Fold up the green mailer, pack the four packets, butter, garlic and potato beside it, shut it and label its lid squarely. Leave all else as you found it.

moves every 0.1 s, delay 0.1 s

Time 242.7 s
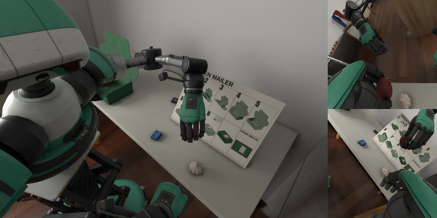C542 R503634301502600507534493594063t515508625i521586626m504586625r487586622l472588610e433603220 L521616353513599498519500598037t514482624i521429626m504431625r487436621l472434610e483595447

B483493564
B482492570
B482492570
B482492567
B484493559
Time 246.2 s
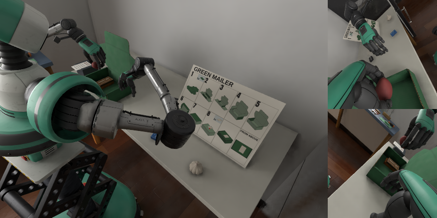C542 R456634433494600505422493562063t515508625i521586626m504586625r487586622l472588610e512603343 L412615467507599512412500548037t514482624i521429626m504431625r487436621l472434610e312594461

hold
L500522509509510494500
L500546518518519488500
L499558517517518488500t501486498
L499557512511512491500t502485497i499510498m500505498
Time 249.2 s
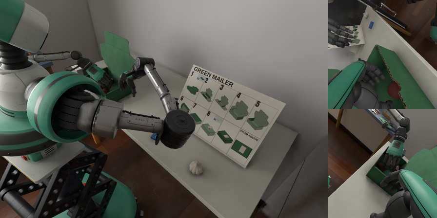C542 R457634434495600505422493563065t515507625i521587626m504587625r487588622l473587610e512603342 L413648475528591530427500568052t515487624i521420626m504419625r487419621l472416610e304603454

R528505518505511494500m500501500 L480458501496488502500t500505500i500495500
R546508530507518490500 L465473502494480503500
R554509535508521489500 L455486503492475503500l500498499
R555508537508521488500 L451494503492474503500
R555509537507522486500 L450498504491473502500
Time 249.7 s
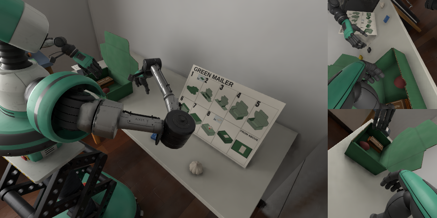C542 R480638449513598515443496582066t515506625i521587626m504588625r487588622l473587610e512604343 L394634476514595527408502539062t515492624i521415626m504415625r487414621l473413610e289587443

R555509538507522485500 L450499504491473501500l499497499
R555509539506522485500 L451499505491473500500l499497499e477460456
R556510539504522485500 L450499505491473500500
R556510539503522485500 L450499505491472499500
R555510539502522485500e489504541 L450500505492472498500
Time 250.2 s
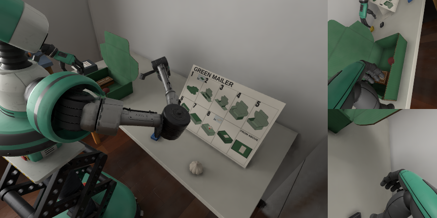C542 R510643469543590510478499598066t515506625i521587626m504588625r487588622l473587610e509607358 L367634477503599515401505489062t515492624i521415626m504415625r487414621l473413610e278566420

R555511539501522485500e485502545 L450499505492473497500
R555513537501520485500e480501548 L451499505493474497500
R549517529500516487500 L455499505494476496500
R541519520500512490500 L462500504495480496500
R525513511500507494500 L478500502497489498500
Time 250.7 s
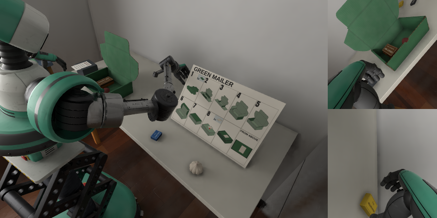C542 R537651485562578493511501599066t515506625i521587626m504588625r487588622l473587610e498608380 L343634479506600505416508446062t515492624i521415626m504415625r487414621l473413610e277558400

L493499500499496500500
hold
hold
L500500500
hold
R499500501
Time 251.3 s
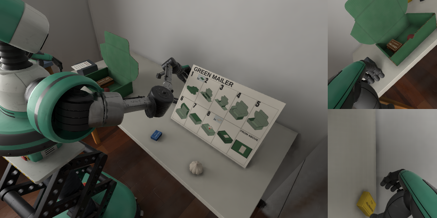C542 R540652486564576492513500599066t515506625i521587626m504588625r487588622l473587610e497608382 L342634479506600504418507443062t515492624i521415626m504415625r487414621l473413610e277557399

R499500502
hold
hold
R500499500
hold
R505507498
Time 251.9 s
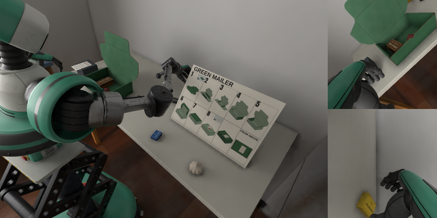C542 R539652487564576492513500599066t515506625i521587626m504588625r487588622l473587610e497608383 L342634480506600504418507443062t515492624i521415626m504415625r487414621l473413610e277557399

R515523495500499500500
R522534494500498500500
R522532495
R517521497
R508510498
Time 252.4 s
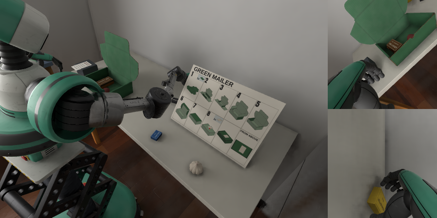C542 R549665485564576493511500599066t515506625i521587626m504588625r487588622l473587610e494611384 L342634480506600504418507443062t515492624i521415626m504415625r487414621l473413610e277557399

hold
hold
Rt500504500i501495500m500495500r500495500l499499499
Rt500510500i501489500m500489500r500489500l499493499
Rt500511500i501488500m500488500r500488500l499493499
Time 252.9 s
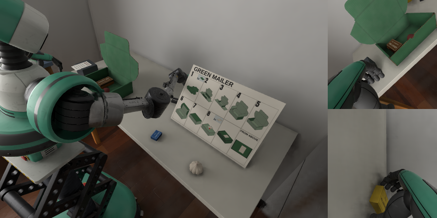C542 R549666485564576494511499599059t515510625i520585625m504583625r487583622l473583611e494611384 L342634480506600504418507443062t515492624i521415626m504415625r487414621l473413610e277557399

Rt500511500i501488500m500488500r500488500l500495498
Rt500510500i501488500m500488500r500488500l500493499
Rt500510500i500488500m500495500r500495500l500490500
Rt500502499i500500499m500500499r500498500l500495500
Rt501508498i500500499m500498498
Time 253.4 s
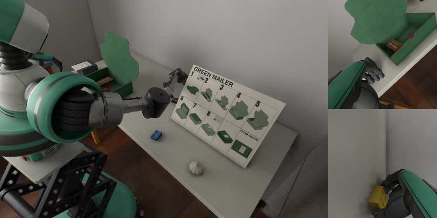C542 R549665485564576494511499599039t515519625i520573626m504573626r487570622l473571609e494611384 L341634479506600504418507443062t515492624i521415626m504415625r487414621l473413610e277557399

Rt501515496i500496499m500495498
Ri500494499
Rt501516497i500491499m500491498r500498500l500498500
Rr500497500l500497500
Rt500515497
hold
R501491499
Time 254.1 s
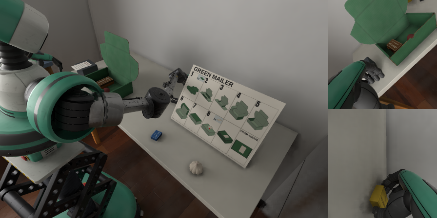C542 R549666485564576494510500599037t516521624i520574625m504573625r487567622l473569609e494611384 L342634480506600504418507443062t515492624i521415626m504415625r487414621l473413610e277557399

R501471499
R500461500
R499475500t500514497i501493499
Rt500516497i500492499
hold
